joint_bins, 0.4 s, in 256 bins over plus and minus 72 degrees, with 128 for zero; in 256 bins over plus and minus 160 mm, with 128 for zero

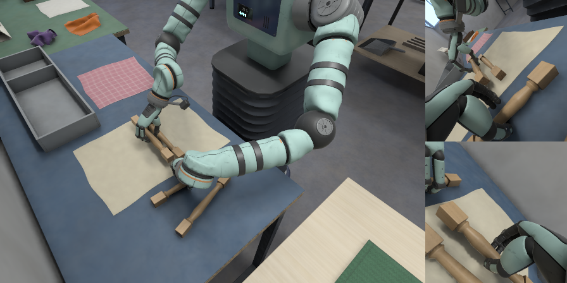R joints 45 12 -46 91 41 -106 92, 506 -1 46, 0 0 -100, 100 -1 0, 14, tips 12 26 104, 17 54 105, 3 53 105. L joints 47 39 -38 69 117 -91 -46, 514 187 25, 0 0 -100, 6 100 0, 38, tips 12 -14 104, 17 -64 106, 4 -64 105. Torso joints 307. Base. Camera 725 559 679, -42 -50 -75, -76 65 0

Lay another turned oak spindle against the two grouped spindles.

126 128 124 123 122 137 127 0 128 120 131 128 133 130 128 131 129 128 127 128 125 127 129 126 38 128 117 128 128 139 128 128 138 128 128 128 128 128
